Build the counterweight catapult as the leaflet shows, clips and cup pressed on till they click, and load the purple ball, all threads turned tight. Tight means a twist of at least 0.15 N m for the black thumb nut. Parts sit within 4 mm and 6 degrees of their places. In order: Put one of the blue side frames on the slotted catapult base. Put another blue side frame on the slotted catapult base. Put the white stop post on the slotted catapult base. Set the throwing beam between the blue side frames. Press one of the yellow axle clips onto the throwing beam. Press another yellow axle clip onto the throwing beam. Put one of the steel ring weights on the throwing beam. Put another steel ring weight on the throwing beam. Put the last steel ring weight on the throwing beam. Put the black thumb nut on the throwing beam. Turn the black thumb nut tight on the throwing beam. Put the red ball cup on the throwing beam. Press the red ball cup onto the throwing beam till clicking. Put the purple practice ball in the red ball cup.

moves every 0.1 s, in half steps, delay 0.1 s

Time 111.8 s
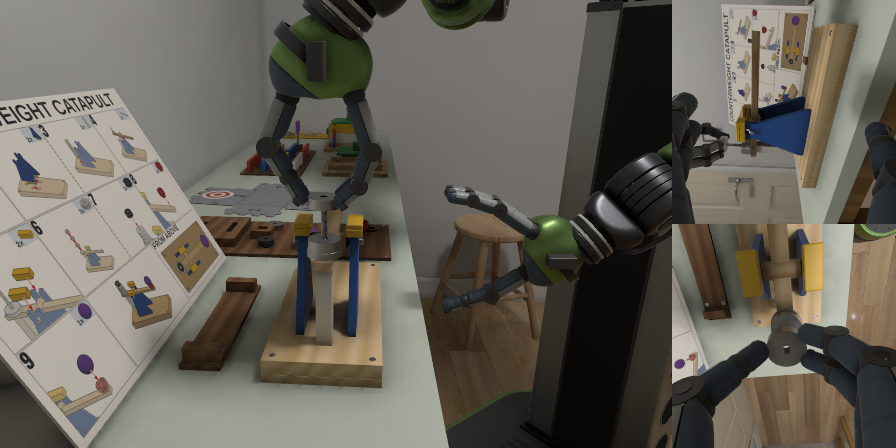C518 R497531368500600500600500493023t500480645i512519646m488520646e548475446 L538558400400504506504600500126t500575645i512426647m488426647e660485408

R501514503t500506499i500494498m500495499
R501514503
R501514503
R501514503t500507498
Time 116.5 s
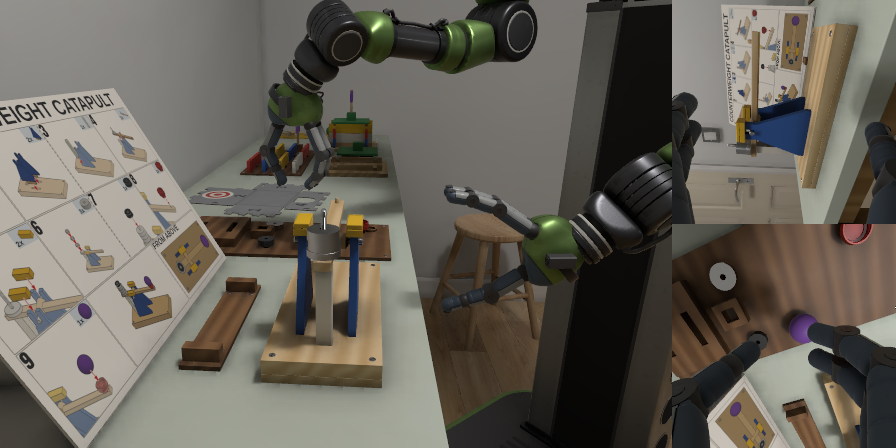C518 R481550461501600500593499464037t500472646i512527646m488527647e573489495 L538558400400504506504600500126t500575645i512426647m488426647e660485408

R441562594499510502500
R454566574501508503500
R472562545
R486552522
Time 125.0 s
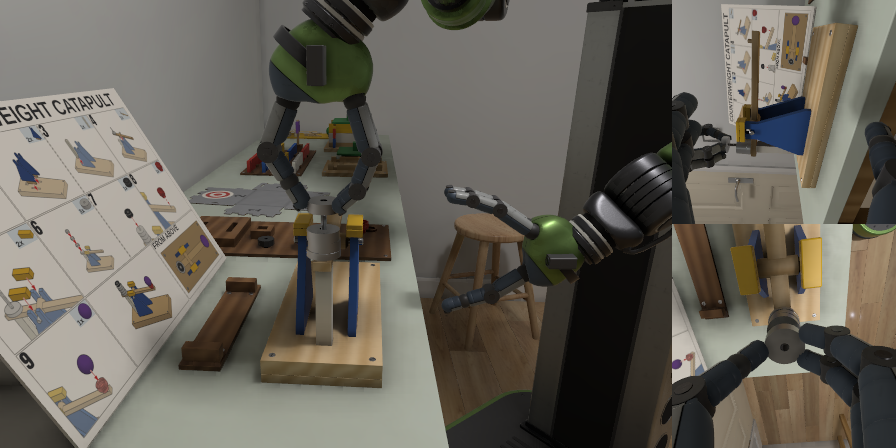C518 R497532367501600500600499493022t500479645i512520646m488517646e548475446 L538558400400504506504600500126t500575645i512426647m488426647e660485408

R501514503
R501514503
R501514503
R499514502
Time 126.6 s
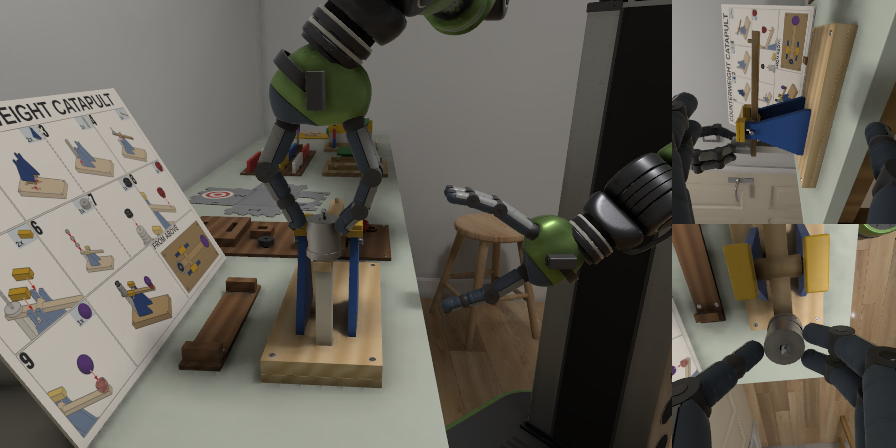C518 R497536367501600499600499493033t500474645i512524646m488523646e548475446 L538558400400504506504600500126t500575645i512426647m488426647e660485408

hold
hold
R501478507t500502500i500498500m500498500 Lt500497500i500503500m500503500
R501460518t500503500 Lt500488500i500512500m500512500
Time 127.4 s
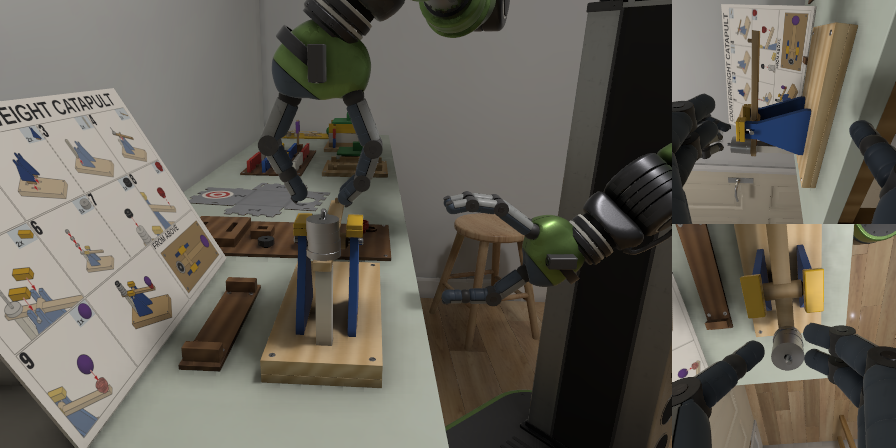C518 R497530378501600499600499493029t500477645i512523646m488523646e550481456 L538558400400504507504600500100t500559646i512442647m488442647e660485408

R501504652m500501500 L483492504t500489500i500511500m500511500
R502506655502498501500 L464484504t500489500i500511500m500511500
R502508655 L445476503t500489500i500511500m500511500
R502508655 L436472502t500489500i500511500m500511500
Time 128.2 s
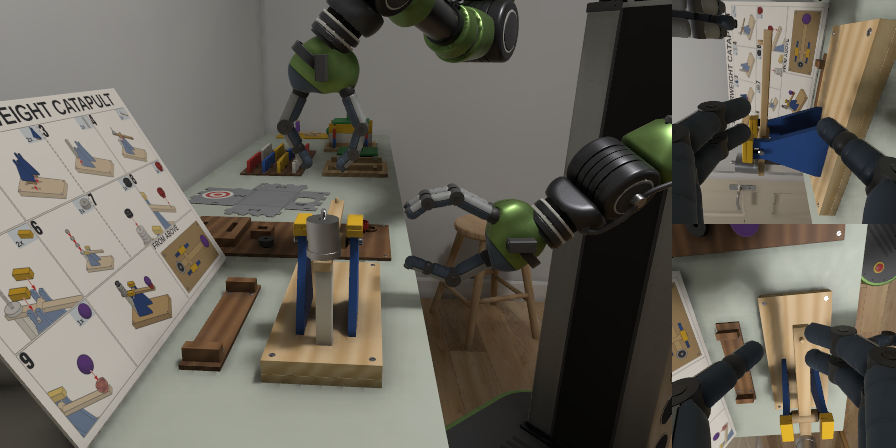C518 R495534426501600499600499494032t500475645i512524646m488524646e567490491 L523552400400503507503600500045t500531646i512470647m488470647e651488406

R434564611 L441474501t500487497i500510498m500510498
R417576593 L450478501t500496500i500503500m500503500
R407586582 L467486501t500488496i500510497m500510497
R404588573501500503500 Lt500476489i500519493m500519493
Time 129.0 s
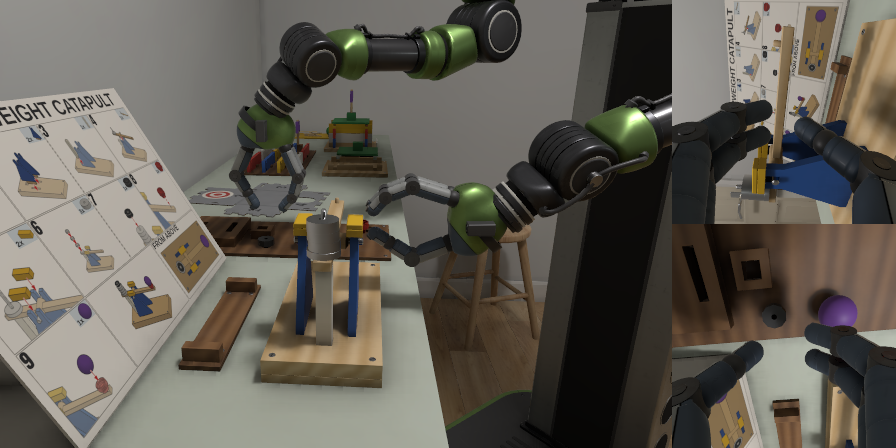C518 R471559450501600500600499494032t500475645i512524646m488524646e563489490 L513548400400504506504600500025t500521645i512479647m488479647e645489405

R493538506
hold
hold
R502500501
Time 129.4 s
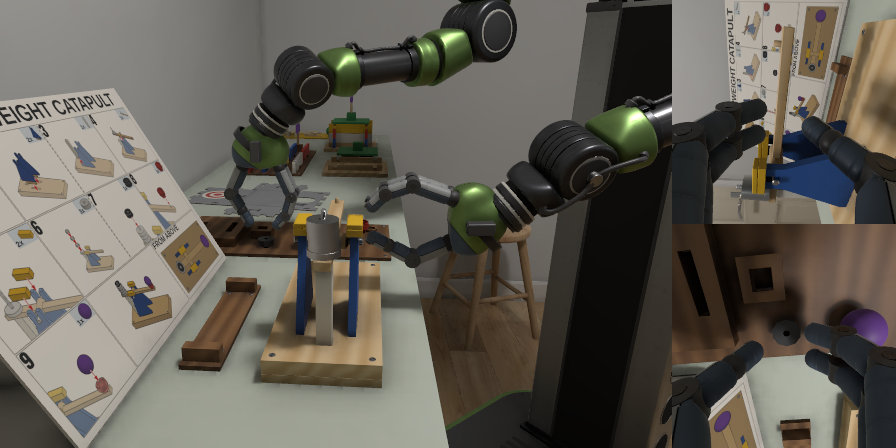C518 R470564451500600500600500494032t500475645i512524646m488524646e562489490 L513548400400504506504600500028t500523646i512478647m488478647e645489405

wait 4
R503498499
hold
hold
hold
R502518501
R502536501
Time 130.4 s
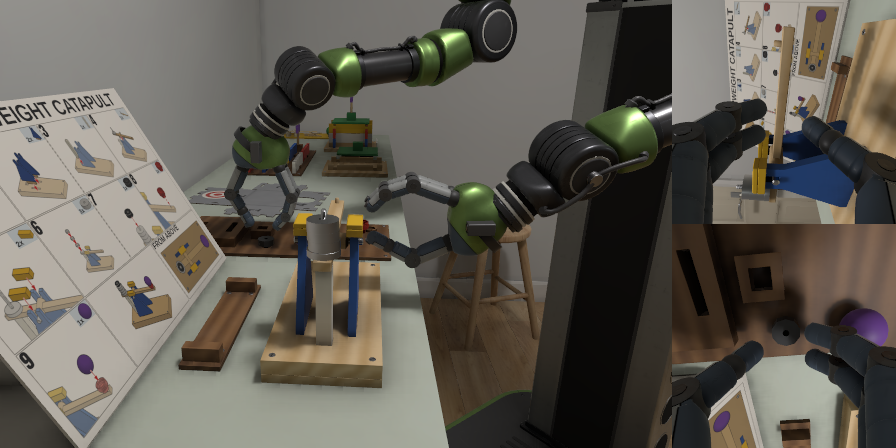C518 R470564451500600500600500494032t500475645i512524646m488524646e562489490 L513548400400504506504600500028t500523646i512478647m488478647e645489405

R502546501
R502544501
R503530499
hold
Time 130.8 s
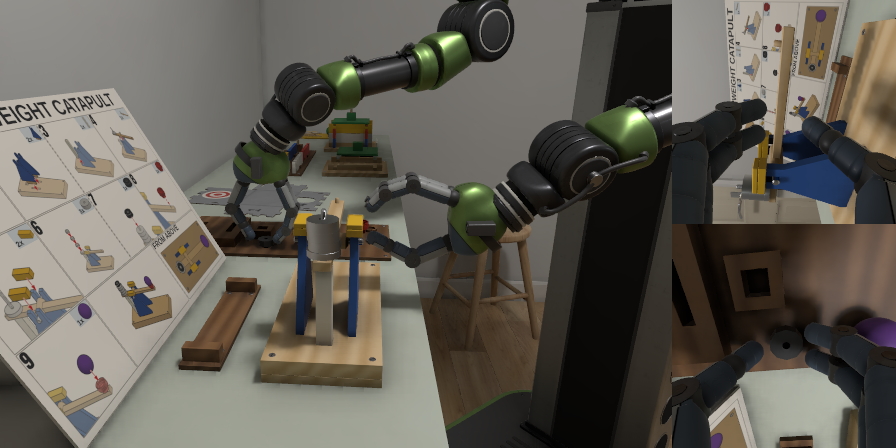C518 R470571451500600500600500494032t500475645i512524646m488524646e561489489 L513548400400504506504600500028t500523646i512478647m488478647e645489405

hold
R502500501t500503500i500497500m500496500
Rt500504500i500496500
Rt500504500i500496500m500496500
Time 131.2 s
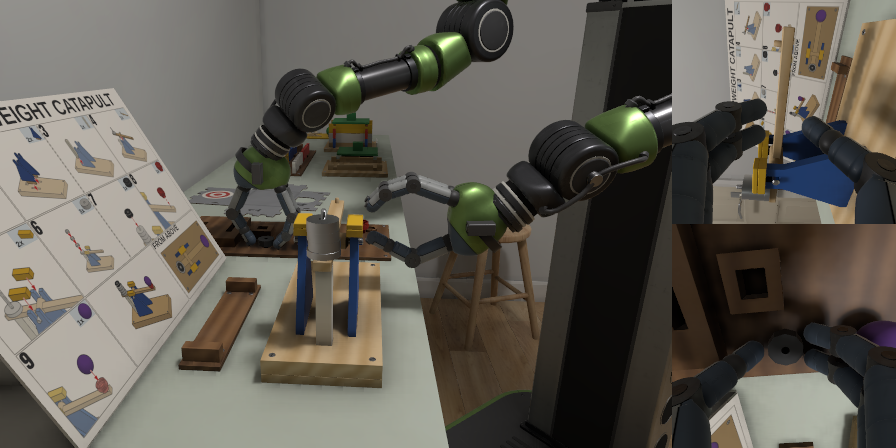C518 R470572451500600500600500494028t500477645i512522646m488521646e560489489 L513548400400504506504600500028t500523646i512478647m488478647e645489405

R502498501500502500500t500504500i500496500m500496500
Rt500504500i500496500m500496500
Rt500504500i500496500m500496500
Rt500499500i500496500m500499500
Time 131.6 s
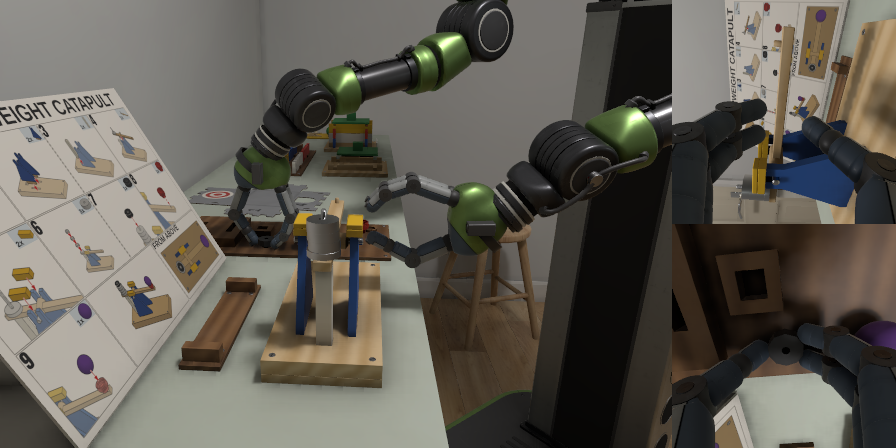C518 R471572451500600500600500493021t500481645i512519646m488518647e560489489 L513548400400504506504600500028t500523646i512478647m488478647e645489405

Rt500503499i500498499m500498499
Rt500507497i500496498m500495498
Rt500510497i500495498m500494498
Rt500507498i500496499m500496499
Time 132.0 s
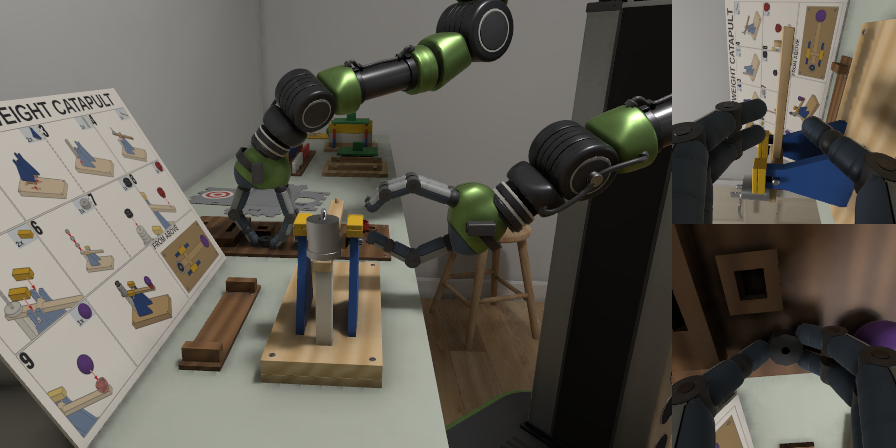C518 R471572451500600500600500493019t500482645i512518646m488517646e560489489 L513548400400504506504600500028t500523646i512478647m488478647e645489405

Ri500495499m500495499
hold
Ri500494498
hold
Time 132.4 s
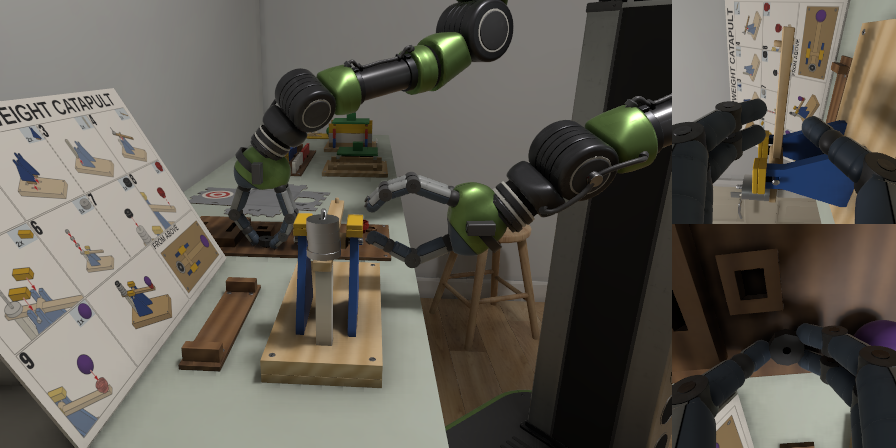C518 R471572451500600500600500493018t500482645i512518646m488517646e560489489 L513548400400504506504600500028t500523646i512478647m488478647e645489405

Rm500494498
Rt500507498
R502488501i500494498 L495498502t500499500i500501500m500501500
R502468501t500508498i500493498m500493498 L484498502
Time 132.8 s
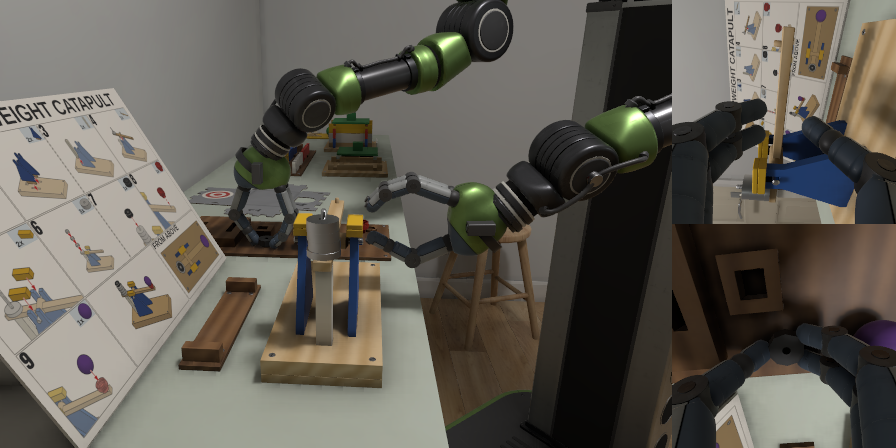C518 R471572451500600500600500493018t500482645i512518646m488517646e560489489 L513548400400504506504600500028t500523646i512478647m488478647e645489405

R501438498500498500500 L472498504
R502410494500496500500t500508497 L465498505
R505392478500486500500 L461498505
R510386454500474500500 L461498505
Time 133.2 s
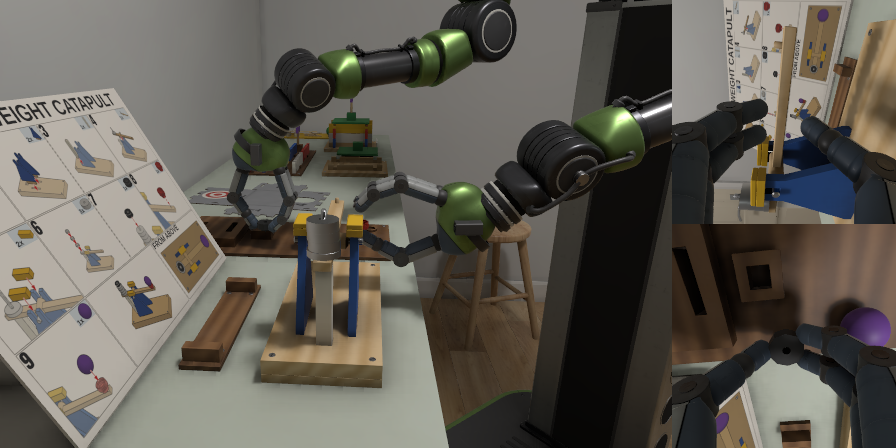C518 R470560450500600500600500495018t500482645i512518646m488517646e563489490 L508548401400503506503600500026t500522646i512479647m488479647e640489404

R516390431500462500500t500509497i500492497m500492497 L462498503
R520400417500456500500 L464498504
R520406411500452500500 L472498504t500495500i500506500m500506500
R519410408500450500500
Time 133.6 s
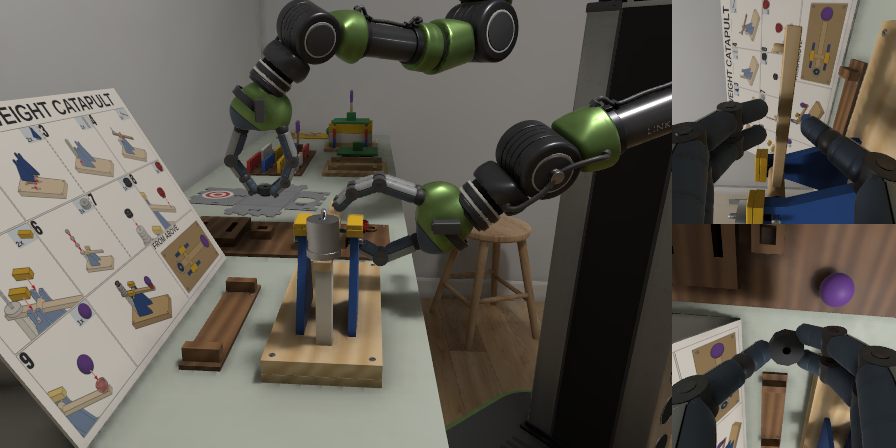C518 R473544438499600500599501517018t500482645i512518646m488517646e562489489 L502548401400503506503600500024t500521646i512480647m488480647e634490403

R521412405500448500500 L495498502t500495500i500506500m500506500
R525418400501448498500 Lt500495500i500506500m500506500
R529428389499450497500 Lt500495500i500506500m500506500
R536442378499454497500 Lt500495500i500506500m500506500
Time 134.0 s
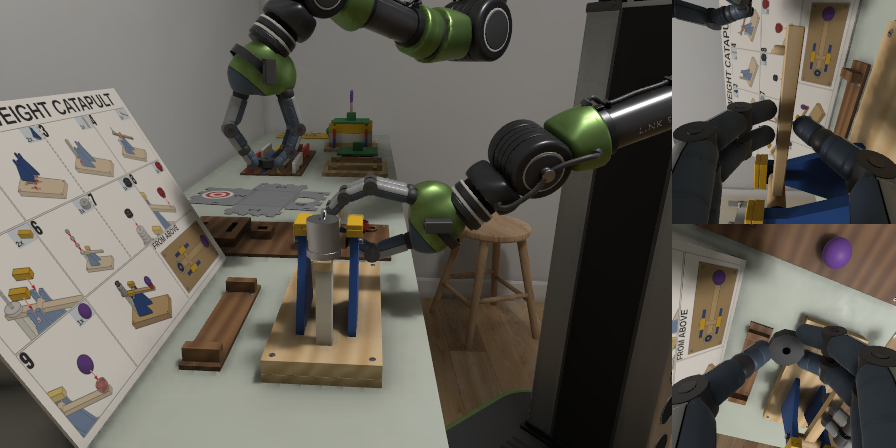C518 R476531423500600501590500543018t500482645i512518646m488517646e558489485 L501548401400504506504600500010t500514646i512488647m488488647e634490403

R544460369498458499500 Lt500495500i500506500m500506500
R550478365500464500500 Lt500498499i500503499m500503499
R554490362500466500500 Lt500494497i500505497m500505497
R554494362500468500500 Lt500490495i500508496m500508496
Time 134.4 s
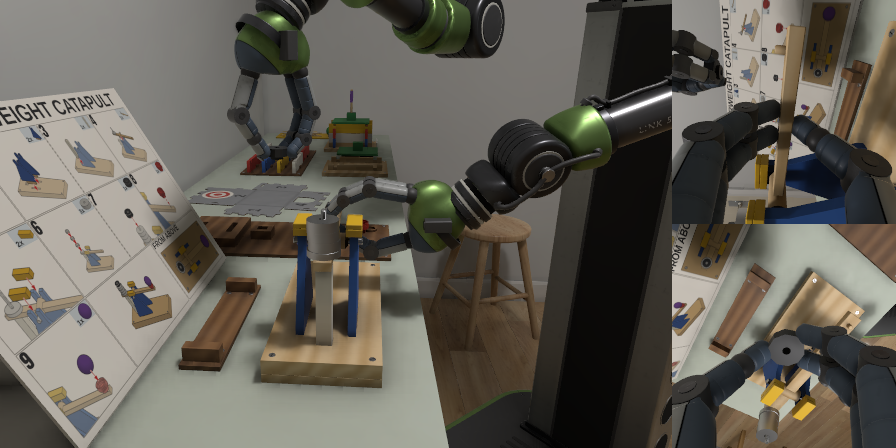C518 R484526402500600501579500561018t500482645i512518646m488517646e553487476 L501547401400504506504600500007t500513646i512490647m488489647e634490403

R554496360498470499500 Lt500489495i500508496m500509496
R554496362498470499500 Li500509496
R553498368498472499500
R548500381498474499500
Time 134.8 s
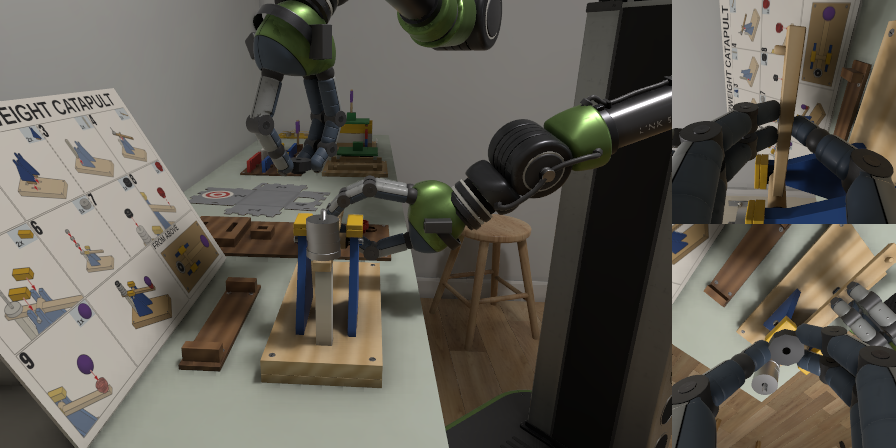C518 R492526380500600501568499574018t500482645i512518646m488517646e550484464 L501548401400504506504600500005t500512645i512490647m488490647e634490403

R539508406498478499500
R526520439
R513522469
R506518490
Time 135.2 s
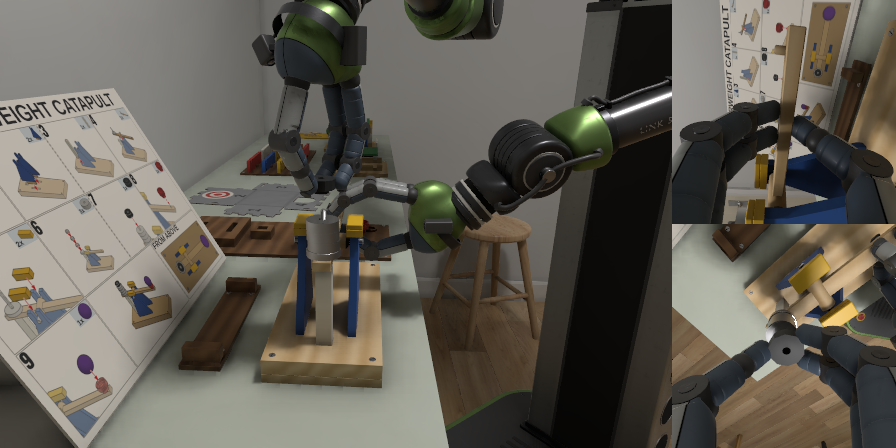C518 R497528368500600501560499580018t500482645i512518646m488517646e548481457 L501548401400503506503600500005t500512645i512490647m488490647e634490403

hold
hold
hold
hold
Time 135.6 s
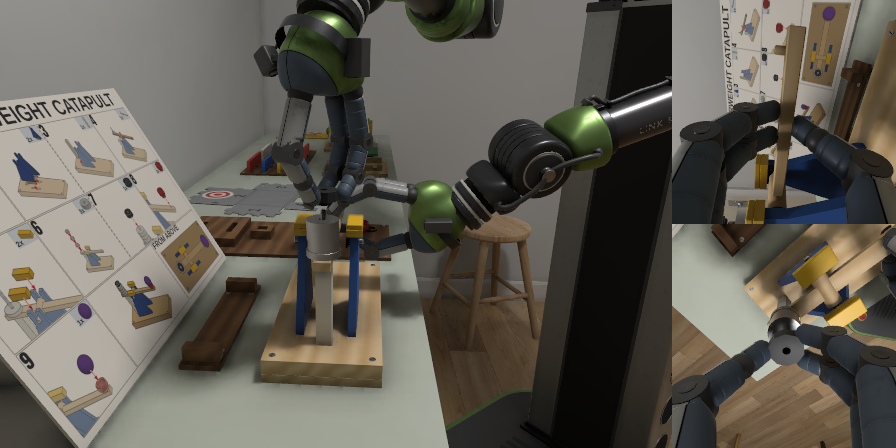C518 R497530367500600500560499580018t500482645i512518646m488517646e548481457 L501548401400504506504600500005t500512645i512490647m488490647e634490403

hold
R500498500
R500500500
hold
R501504503
R501508503
R501512503
R502512501
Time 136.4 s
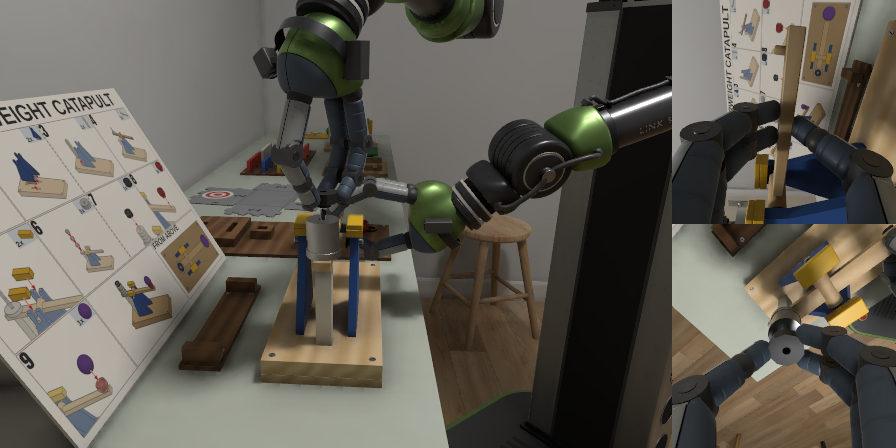C518 R497531367500600501560499580018t500482645i512518646m488517646e548481457 L501548401400504506504600500005t500512645i512490647m488490647e634490403

R502510501
hold
hold
hold
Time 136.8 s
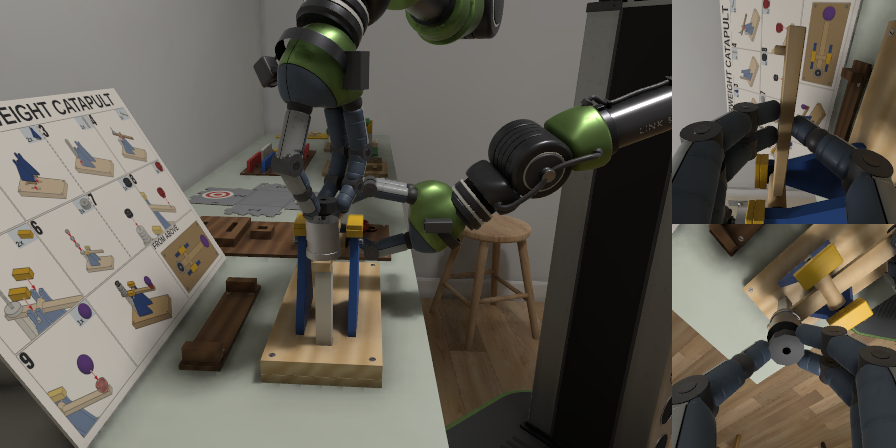C518 R497532367500600500560499580018t500482645i512518646m488517646e548481457 L501548401400504506504600500005t500512645i512490647m488490647e634490403

hold
R499498502499514502500
R499496502497536501500
R501498503499574502500
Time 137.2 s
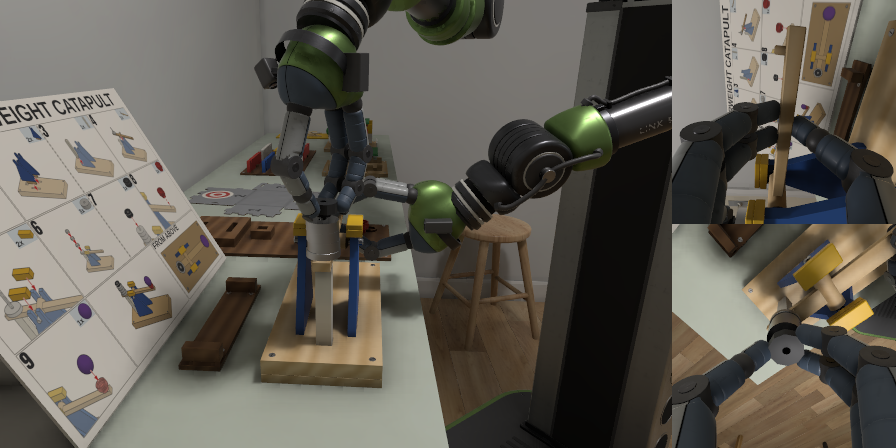C518 R497532367500600500565500576018t500482645i512517646m488516646e549481457 L501548401400504506504600500005t500512645i512490647m488490647e634490403

R501498503500608500500
R501498503500634500500
R498498504499646502500
R498498504499650502500
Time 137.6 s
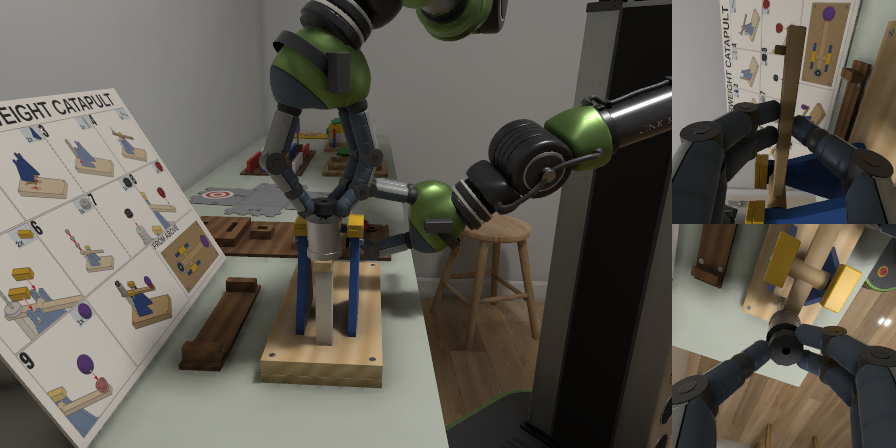C518 R497532367501600500597499523017t500482645i512517646m488516646e549478451 L501548401400504507503600500005t500512645i512490647m488490647e634490403

R498498504499652502500
R499496502501652503500
R501496503501650503500
R500496504503640503500
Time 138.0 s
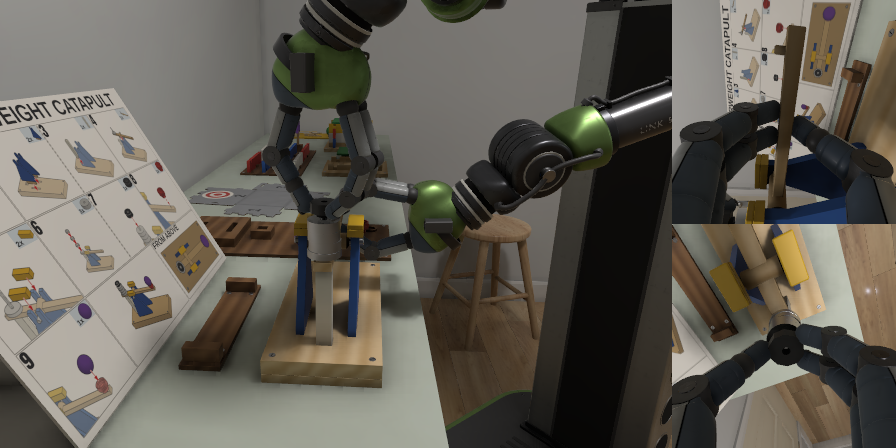C518 R497533368500600499583499445017t500482645i512517646m488516646e545469438 L501547401400503506503600500005t500512645i512490647m488490647e634490403

R500496504502622501500t500507498i500494499m500495499
R500496504500572500500t500502499i500498499m500498499
R501496503500514500500t500499500i500501500m500501500
R501498503500446500500t500498500i500502500m500502500
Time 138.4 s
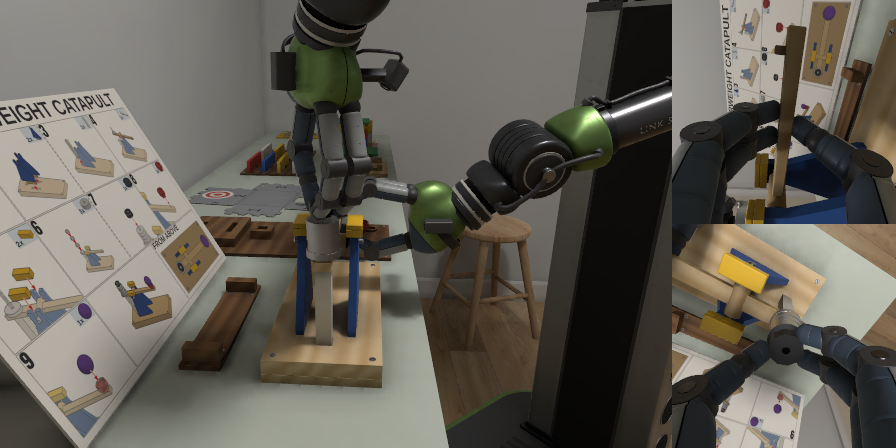C518 R497532368499600500547500412020t500481645i512518646m488517646e540461431 L501548401400504506504600500005t500512645i512490647m488490647e634490403

R502498501500398500500t500497500i500503500m500503500
R502498501500366500500
R501498503500354500500m500502500
R499498502501350503500
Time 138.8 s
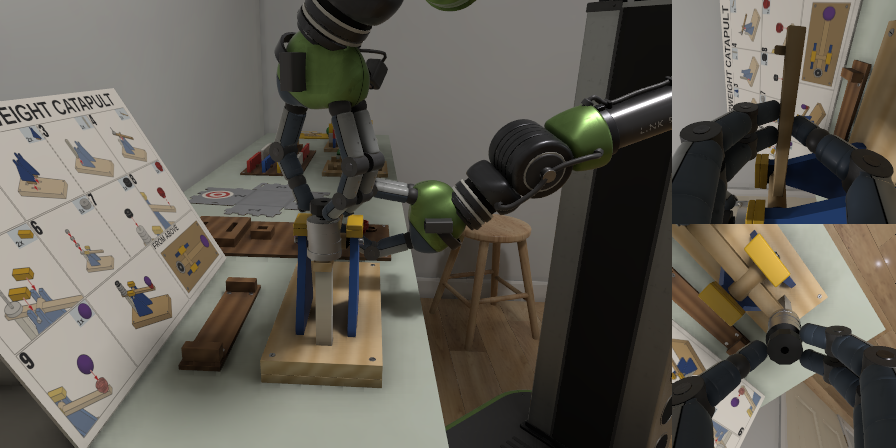C518 R497532367501600499589499455025t500478645i512521646m488520646e546470440 L501548401400503507503600500005t500512645i512490647m488490647e634490403

R499498502501350503500t500499500m500502500
R499498502498350504500i500501500
R501496503499350502500t500504500i500497500m500496500
R501496503498360504500i500496500
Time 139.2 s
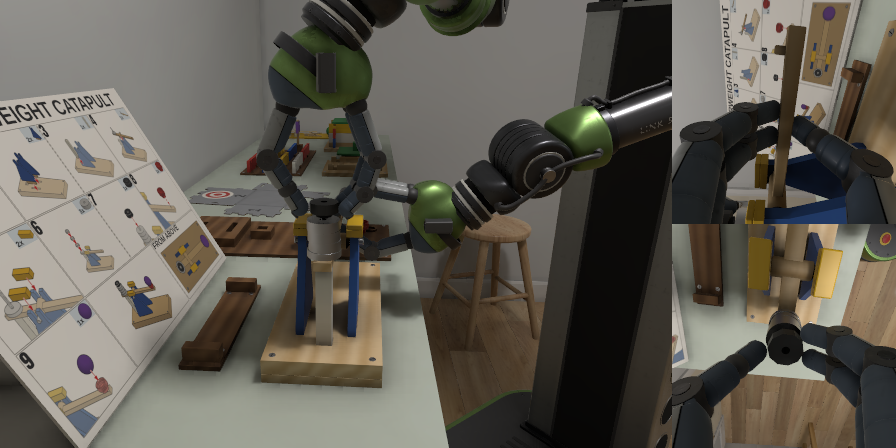C518 R497532367501600501594499534026t500478645i512521646m488521646e549478452 L501548401400504507504600500005t500512645i512490647m488490647e634490403

R499496502498378504500t500504500
R498498499497428503500t500499500i500496500m500501500
R497498501497486501500i500496500m500501500
R499498502498554499500t500503499i500499500m500497499
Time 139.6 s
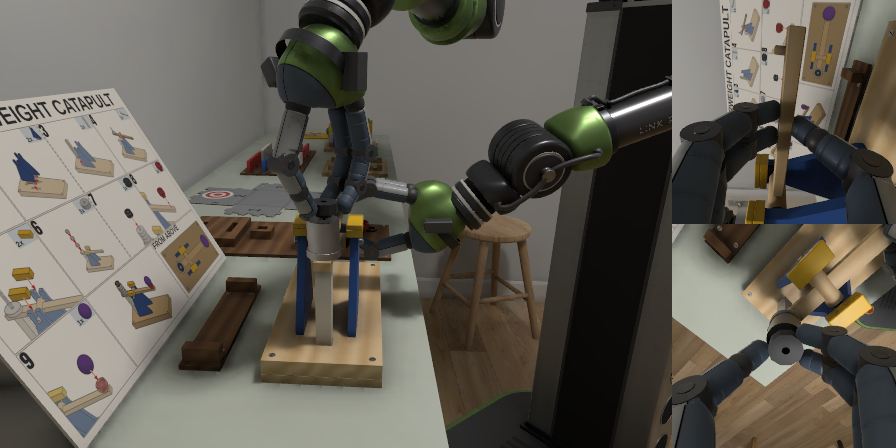C518 R497532367500600500567500575022t500479645i512518647m488519647e549481457 L501547401400503506503600500005t500512645i512490647m488490647e634490403

R501500503500602500500t500507498i500497499m500494499
R501500503500634500500t500506499m500495499
R499498502499646502500t500505499i500497499m500495499
R499498502499650502500t500506498i500496498m500495498
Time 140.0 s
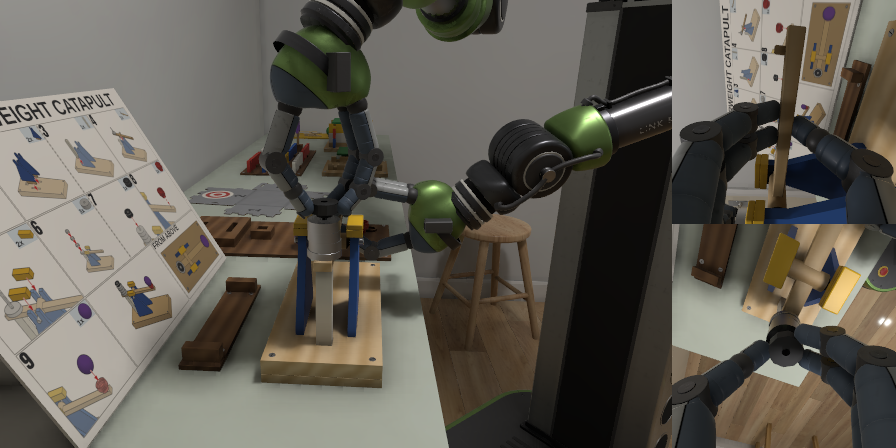C518 R497532368501600500597499523019t500481645i512517646m488518647e549478451 L501548401400504506504600500005t500512645i512490647m488490647e634490403

R499498502501652503500t500507497m500494498
R501498503501652503500t500508497i500495498m500493498
R501496503502650501500t500509497i500494498m500492497
R501496503502642501500i500493498
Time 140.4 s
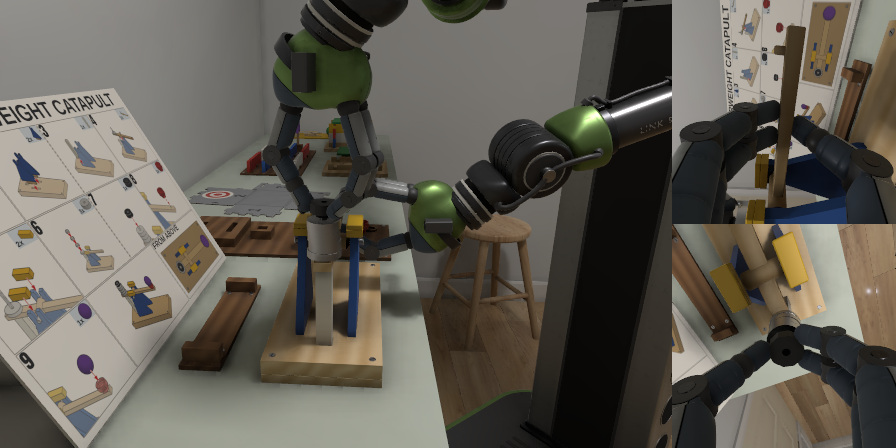C518 R497533368500600499584499445018t500482645i512517646m488517646e545469438 L501547401400503506503600500005t500512645i512490647m488490647e634490403

R501496503502622501500t500507498i500495499m500494498
R500496504502572501500t500502500i500499500m500498500
R501496503500514500500t500499500i500501500m500501500
R501498503501448498500t500498500i500503500m500503500
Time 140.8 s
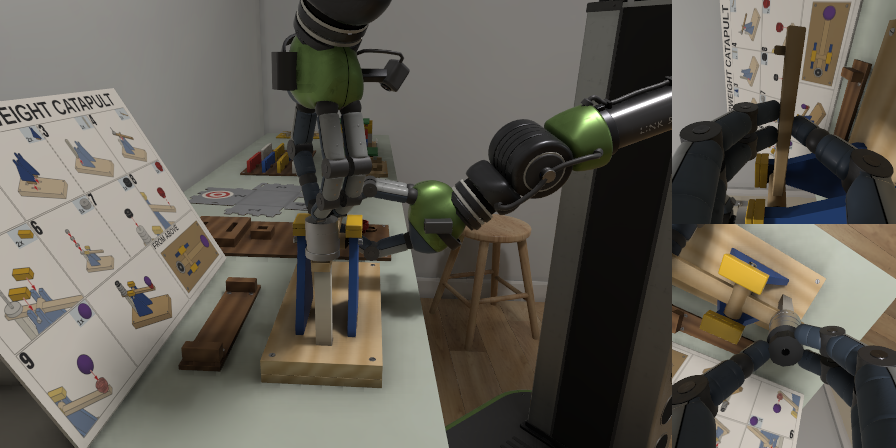C518 R497532368499600500548500412020t500481645i512517646m488518647e540461431 L501548401400503506503600500005t500512645i512490647m488490647e634490403

R502498501501398498500t500497500i500504500m500503500 Lm500510496
R502498501500368500500
R501498503500354500500t500499499
R499498502499350502500m500501500
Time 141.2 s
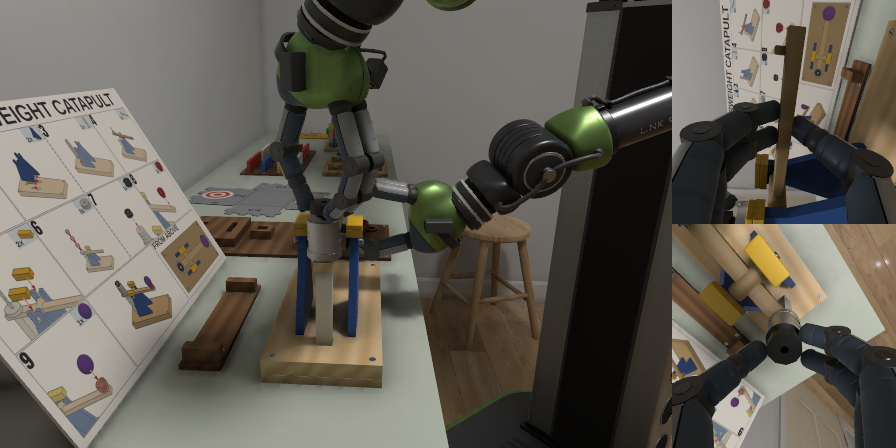C518 R497532367501600499589499455025t500478645i512521646m488521646e546470440 L501548401400503507503600500005t500512645i512490647m488490647e634490403

R498498504501348503500m500502500
R499498502498348504500t500499501i500501500
R499498502498350504500t500502501i500497500m500496500
R500498500498360504500t500503501i500496500
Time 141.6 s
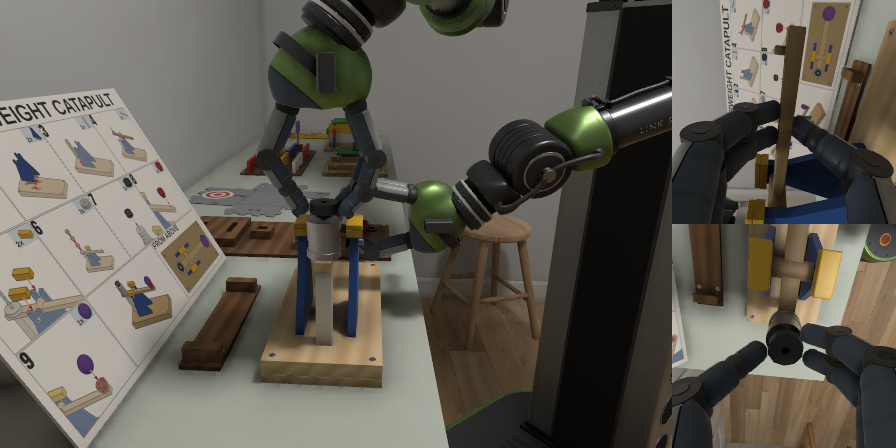C518 R497532367501600500594499535026t500478645i512521646m488521647e549479452 L501548401400503507503600500005t500512645i512490647m488490647e634490403

R499496502498380504500t500504500m500495500
R500498500497430503500t500505500i500496500m500495500
R499498502497488501500t500502500i500499500m500499500
R499498502500552500500t500505498i500497499m500496498
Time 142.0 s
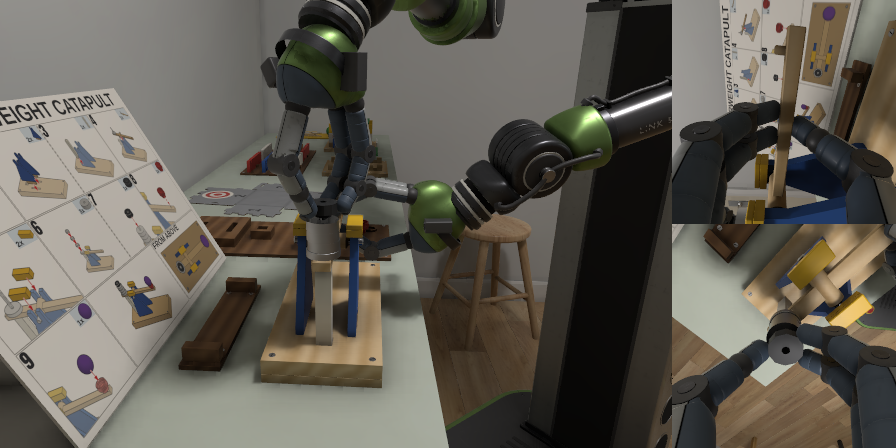C518 R497532367500600500567501574020t500481646i512518647m488518647e549481457 L501547401400503506503600500005t500512645i512490647m488490647e634490403

R500500504501602498500t500509496i500493498m500493497
R501498503500632500500t500510496m500491497
R499498502499646502500t500510496i500493497m500491497
R499498502499650502500i500493498
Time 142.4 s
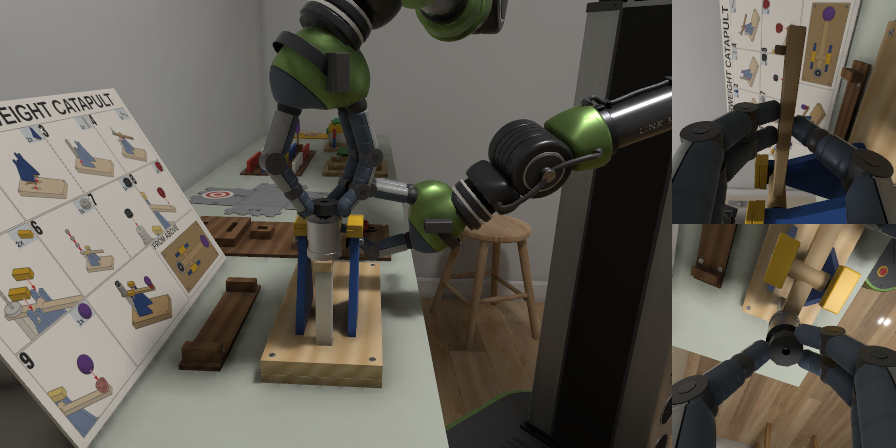C518 R497533368501600500597499524018t500482645i512517646m488517646e549478451 L501548401400504507504600500005t500512645i512490647m488490647e634490403

R499498502501652503500
R501496503501652503500
R501496503501650503500
R500496504501642503500
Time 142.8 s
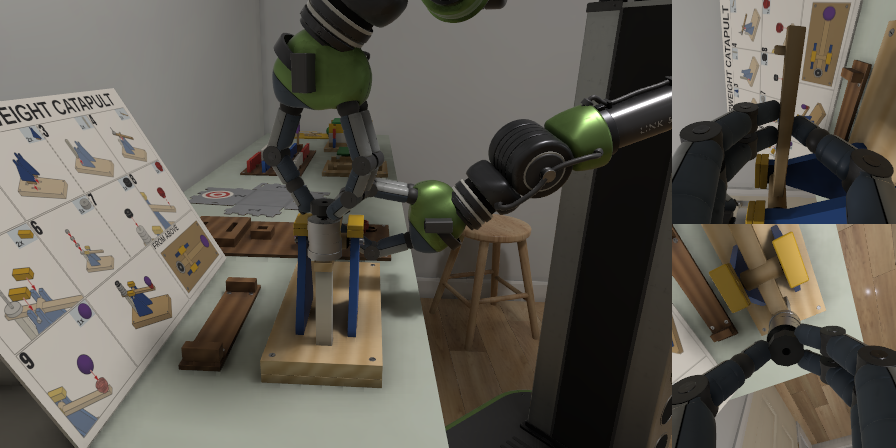C518 R497533368501600499584499445018t500482645i512517646m488517646e545469438 L501547401400503506503600500005t500512645i512490647m488490647e634490403

R500496504502622501500t500507498i500495498m500494498
R500496504502572501500t500502499i500498499m500498499
R501496503500514500500t500499500i500501500m500501500
R501498503500448500500t500498500i500502500m500502500
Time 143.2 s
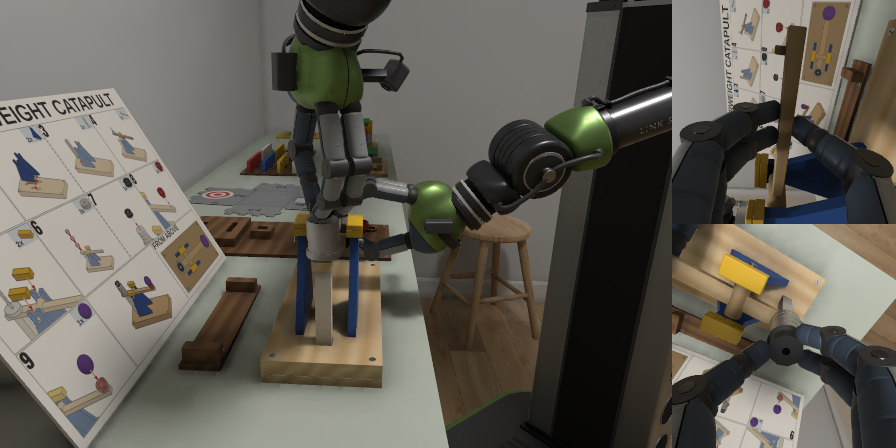C518 R497532368499600500548500412020t500481645i512517646m488518646e540461431 L501548401400504506504600500005t500512645i512490647m488490647e634490403

R500498500500398500500t500497500i500503500m500503500
R502498501500366500500i500503500
R499498502500354500500m500502500
R499498502501350503500
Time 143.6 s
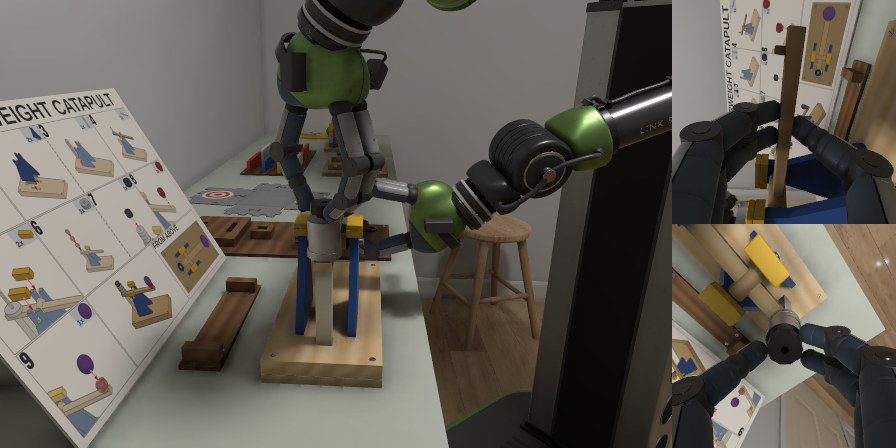C518 R497532367501600499589499455025t500478645i512521646m488521646e546470440 L501548401400503507503600500005t500512645i512490647m488490647e634490403

R499498502501350503500i500501500m500501500
R499498502498348504500t500499500i500501500m500501500
R499498502499350502500t500503500i500497500m500496500
R499498502498360504500i500496500
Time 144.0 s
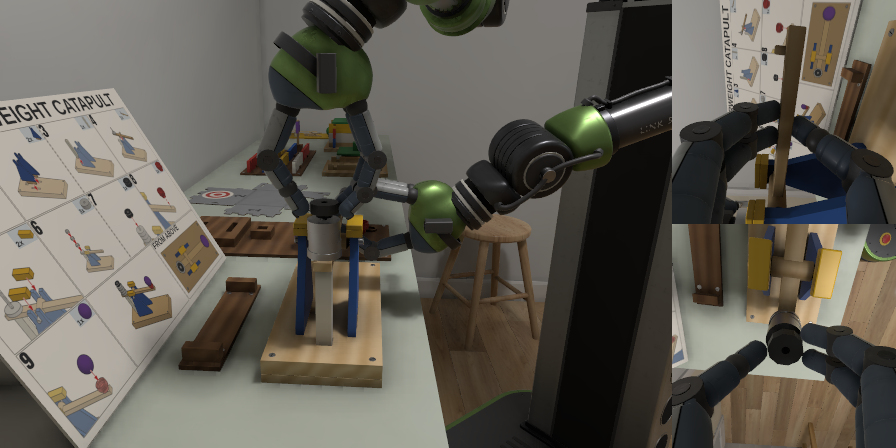C518 R497533367501600501594499535026t500478645i512521646m488521646e549479452 L501548401400503507503600500005t500512645i512490647m488490647e634490403

R499496502497376503500t500504500m500495500
R500496500497414503500t500504500i500496500m500500501
Rt500499500i500496500m500501500
R500498500499480502500t500501500i500499500m500498499
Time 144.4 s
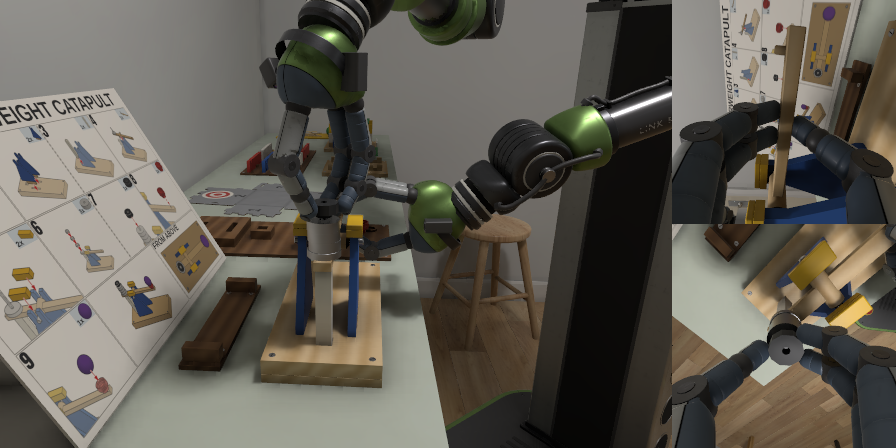C518 R497532367500600500562500579021t500480646i512518647m488519647e549481457 L501548401400504506504600500005t500512645i512490647m488490647e634490403

Rt500505499i500497499m500494498
Rt500509497i500494498m500491498
Rt500508497m500493498
Ri500493498m500492498
